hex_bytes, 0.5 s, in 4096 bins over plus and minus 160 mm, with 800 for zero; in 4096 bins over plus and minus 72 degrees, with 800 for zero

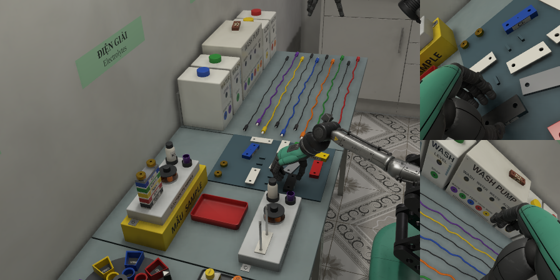R 389 590 1679, 0 100 0, -94 0 35, 96, tips 15 -12 123, 21 106 124, 4 106 125, -13 107 122, -28 104 102. L 174 882 1091, 2 100 5, 91 0 -41, 35, tips 15 -22 125, 21 -72 126, 4 -72 125, -13 -72 121, -27 -75 109. Base. Camera 929, -5 56 83, 100 8 0

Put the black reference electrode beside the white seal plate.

8008008008008008000008008008008008008008008008008008008008008008007FA8098B48008008009857FE8158008017E28008007E68008007E28007FF7E9800800800800
